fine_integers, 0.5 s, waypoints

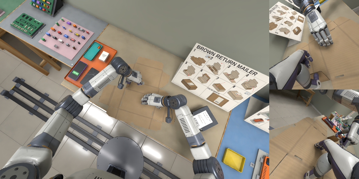R 499 -62 816, 1 2 -100, -6 100 2, 96, tips 16 -8 123, 21 106 124, 4 107 125, -13 107 122, -28 104 102. L 584 94 851, -4 14 -99, -27 95 15, 28, tips 17 -18 106, 16 -78 107, 6 -43 74, -10 -40 66, -21 -39 59. Base. Camera 306 0 1645, 29 9 -95, 35 -94 2
49908,-6240,81575,-1001,31335,331,9600,1600,-819,12330,2110,10568,12423,437,10668,12539,-1252,10670,12162,-2814,10437,10222,58442,9442,85125,4232,-30829,-2272,2773,1669,-1791,10623,1591,-7795,10735,641,-4334,7403,-962,-4023,6640,-2132,-3904,5935,0,0,0

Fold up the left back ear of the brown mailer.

49810,-6259,80723,-990,31424,2,9600,1564,-780,12334,2113,10562,12425,362,11044,12611,-1256,10666,12164,-2816,10434,10224,58799,6112,81290,4263,-31074,-685,3000,1545,-1579,10624,1569,-7797,10727,643,-4336,7399,-968,-4024,6655,-2083,-3927,5848,-2,-2,-1
